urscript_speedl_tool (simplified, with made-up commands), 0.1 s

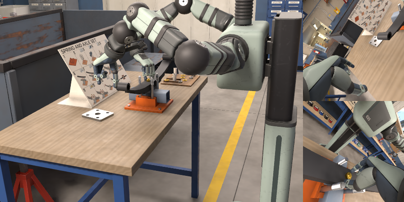R -28 459 1577, 2 100 -3, 67 -4 -74, 14, tips 13 21 105, 13 58 105, 6 37 62, -8 34 55. L -158 348 1159, -1 100 1, 81 1 -59, 39, tips 12 -4 104, 12 -75 106, 5 -36 62, -8 -33 55. Base. Camera 1388, -1 34 94, 100 3 0

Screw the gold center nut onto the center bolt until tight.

right: speedl(in_tool([0.008, -0.001, 0.001, 0.00, 0.00, 0.00]), a=5)
right: rq_move(209)
right: set_thumb([0.000, 0.000, 0.000])
right: set_index([0.000, 0.000, 0.000])
right: set_middle([0.000, 0.000, 0.000])
right: set_ring([0.000, 0.000, 0.000])
left: speedl(in_tool([0.000, 0.000, 0.000, 0.00, 0.00, 0.00]), a=5)
left: rq_move(131)
left: set_thumb([0.000, 0.000, 0.000])
left: set_index([0.000, 0.000, 0.000])
left: set_middle([0.000, 0.000, 0.000])
left: set_ring([0.000, 0.000, 0.000])
set_base([0.000, 0.000, 0.00])
